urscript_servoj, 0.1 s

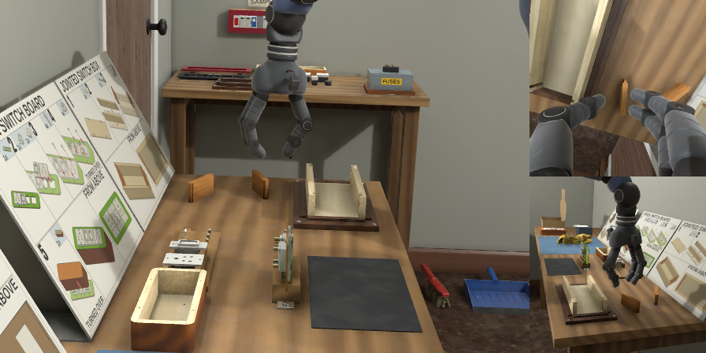R joints -12 137 10 104 -64 42 100, 657 -559 101, 5 4 -100, 90 42 6, 40, tips 0 -32 177, 15 30 178, -15 30 178. Torso joints 323. Base. Camera 429 1156 503, 14 -96 -26, -99 -15 3
servoj([-0.2154, 2.3883, 0.1761, 1.8138, -1.1247, 0.7302, 1.7407])
rq_move(188)
set_thumb([0.000, -0.032, 0.177])
set_index([0.015, 0.030, 0.178])
set_middle([-0.015, 0.030, 0.178])
set_torso([0.323])
set_base([0.000, 0.000, 0.0000])

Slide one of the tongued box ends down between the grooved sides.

servoj([-0.2668, 2.3707, 0.2192, 1.7629, -1.1497, 0.7070, 1.6987])
set_base([0.000, 0.000, 0.0003])
